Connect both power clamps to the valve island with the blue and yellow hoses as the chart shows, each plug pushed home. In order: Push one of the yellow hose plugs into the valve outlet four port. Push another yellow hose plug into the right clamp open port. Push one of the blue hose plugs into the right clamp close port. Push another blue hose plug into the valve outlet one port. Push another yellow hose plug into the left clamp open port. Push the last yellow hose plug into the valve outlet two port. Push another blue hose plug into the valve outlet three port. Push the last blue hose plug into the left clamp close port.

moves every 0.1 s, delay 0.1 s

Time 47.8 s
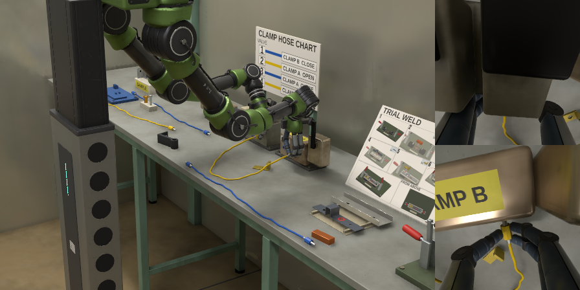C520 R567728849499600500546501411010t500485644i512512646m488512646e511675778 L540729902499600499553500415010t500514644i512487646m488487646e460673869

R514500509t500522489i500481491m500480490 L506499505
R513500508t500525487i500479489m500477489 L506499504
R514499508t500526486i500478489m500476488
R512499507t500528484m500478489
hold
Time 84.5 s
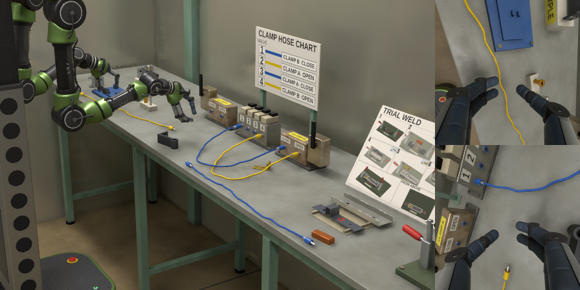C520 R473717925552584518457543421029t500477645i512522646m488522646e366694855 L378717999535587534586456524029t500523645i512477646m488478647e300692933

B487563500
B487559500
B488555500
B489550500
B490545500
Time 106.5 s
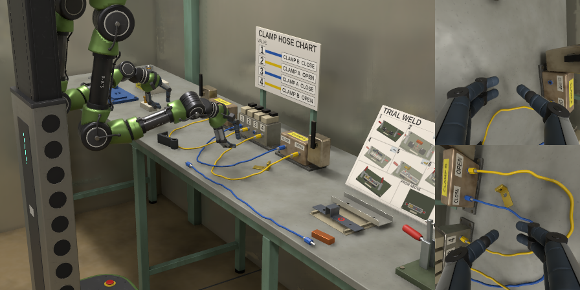C520 R516717849549586517446545429028t500477645i512522647m488522647e398692802 L442717969537586536586454521029t500524646i512477646m488478646e345692888

B482444500
B481441500
B481438500
B480435500
B480433501
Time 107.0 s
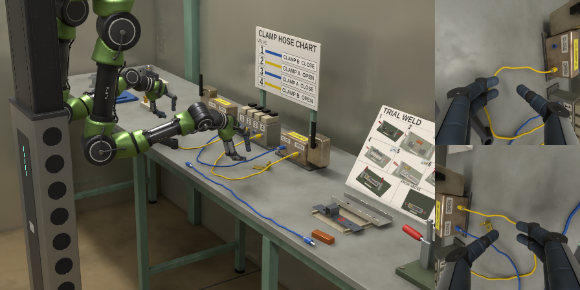C520 R524717816549586518446545429028t500477645i512522647m488522647e406692770 L450716936537586536586454521029t500524646i512477646m488478646e353692856

B479432501
B479432500
B479432500
B479433500
B480434500
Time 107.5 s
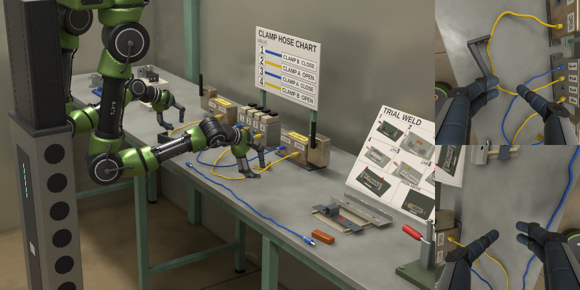C520 R534717778549586518446545429028t500477645i512522647m488522647e417692732 L460716898537586536586454521029t500524646i512477646m488478646e363692818

B481436500
B481439501
B482443501
B483447500
B485451500
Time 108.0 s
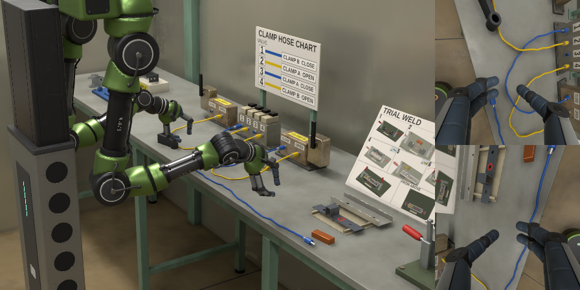C520 R543717744548586518446545429028t500477645i512522647m488522647e426692697 L469716864537586536586454521029t500524646i512477646m488478646e372692783

B486455500
B488461500
B490466500
B492472500
B493479501
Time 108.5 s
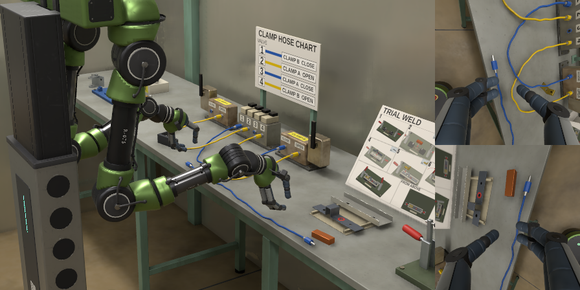C520 R549717722548586518446545429028t500477645i512522647m488522647e432692673 L475716841537586536586454521029t500524646i512477646m488478646e379692759

B495485501
B497491500
hold
hold
hold
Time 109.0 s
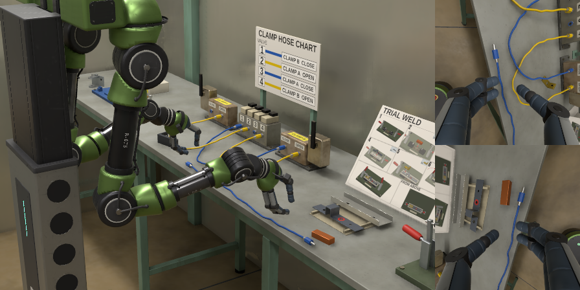C520 R551717716548586518446545429028t500477645i512522647m488522647e434692666 L476716836537586536586454521029t500524646i512477646m488478646e380692751

hold
hold
hold
R506504495499503507500t500501500i500499500m500499500 L499504507495497504500
R513509491497507513500t500507498i500494498m500494498 L499510515489494508500
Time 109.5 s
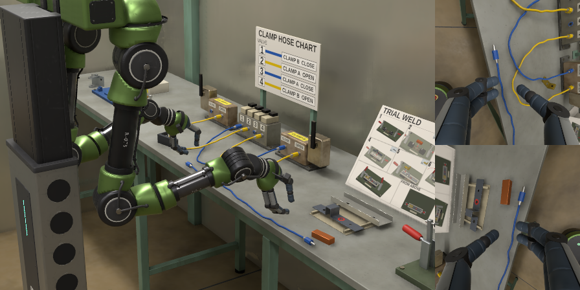C520 R551717716548586518446545429028t500477645i512522647m488522647e434692666 L476716836537586536586454521029t500524646i512477646m488478646e380692752

R519513487496510518500t500502499i500497499m500497499 L499514522485492512500
R521515486496512520500t500509497i500493498m500492498 L499516524484491513500
R522515485496512521500t500500501i500500501m500500501 L498515524484491514500
R521515485495512521500t500505499i500496499m500496499 L497515524484490513500
R520515485495512521500t500495502i500504501m500504501 L497516523484490513500
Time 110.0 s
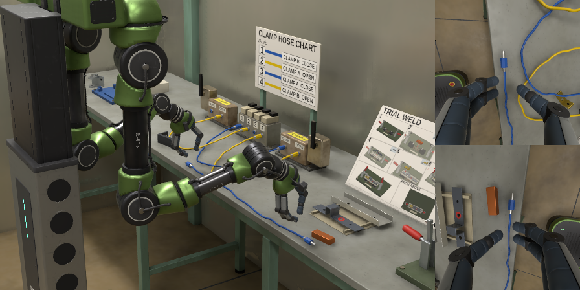C520 R558723711526596508427525436017t500483644i512517645m488517646e448694671 L475723845518596520589475538029t500524646i512477646m488478646e392694763

R519516485495511520500t500495502i500503501m500504501 L497517521484491513500
R516519487496510517500 L498520518486492511500
R514523489497508513500 L498523515489494509500
R509525492498505508500 L498524510
R505524495 L498523506
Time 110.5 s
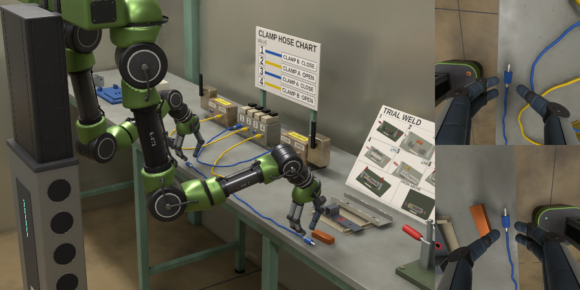C520 R565732706502600501416502447024t500479646i512520646m488520646e466693676 L474732852501600501586498551029t500524646i512477646m488478646e403693776

R502520497 L498519502
R500516499 L498515500
R499510499 L499510499
R499505500
hold
